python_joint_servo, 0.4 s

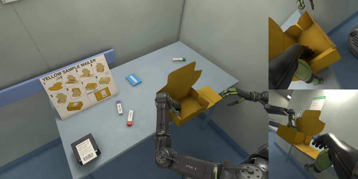R joints -11 21 25 105 107 -69 -60, 394 -252 812, 36 70 -61, 58 35 74, 67, tips 15 6 124, 21 88 126, 4 88 125, -12 89 121, -27 90 109. L joints 53 28 -46 81 79 -85 -51, 504 111 800, 0 7 -100, -2 100 7, 82, tips 15 3 124, 21 -94 126, 4 -94 125, -13 -91 122, -28 -92 108. Torso joints 341. Base. Camera 123 569 1687, 59 -30 -75, -50 -87 -5
right.servo_j([-0.200, 0.365, 0.437, 1.834, 1.860, -1.198, -1.043])
right.gripper.move(0.067)
right.move_thumb(0.015, 0.006, 0.124)
right.move_index(0.021, 0.088, 0.126)
right.move_middle(0.004, 0.088, 0.125)
right.move_ring(-0.012, 0.089, 0.121)
right.move_little(-0.027, 0.090, 0.109)
left.servo_j([0.922, 0.485, -0.805, 1.421, 1.377, -1.485, -0.890])
left.gripper.move(0.082)
left.move_thumb(0.015, 0.003, 0.124)
left.move_index(0.021, -0.094, 0.126)
left.move_middle(0.004, -0.094, 0.125)
left.move_ring(-0.013, -0.091, 0.122)
left.move_little(-0.028, -0.092, 0.108)
torso.move(0.341)
base.move(0.000, 0.000, 0.000)

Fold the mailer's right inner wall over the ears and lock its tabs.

right.servo_j([-0.212, 0.335, 0.544, 1.661, 2.032, -1.438, -1.495])
right.move_thumb(0.015, 0.006, 0.125)
right.move_index(0.021, 0.087, 0.126)
right.move_ring(-0.012, 0.089, 0.122)
right.move_little(-0.028, 0.090, 0.109)
left.servo_j([0.918, 0.479, -0.825, 1.415, 1.353, -1.483, -0.884])
left.gripper.move(0.083)
left.move_thumb(0.015, 0.002, 0.125)
left.move_index(0.021, -0.096, 0.125)
left.move_middle(0.004, -0.095, 0.125)
